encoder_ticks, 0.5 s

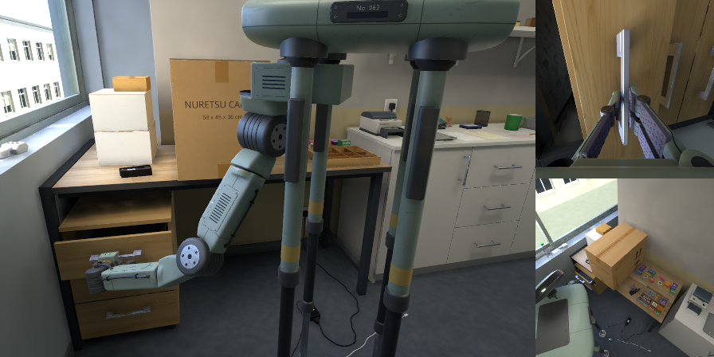R joints -65 31 77 62 -113 -53 10, 805 -5 502, 55 -78 -30, -17 24 -95, 10. Torso joints 600. Base. Camera -72 807 1194, 32 -89 -33, -94 -34 2
1304,2402,2926,2748,758,1441,2159,10,600,0,0,2048

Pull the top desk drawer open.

1126,2403,2972,2781,789,1324,2177,0,601,0,0,2048
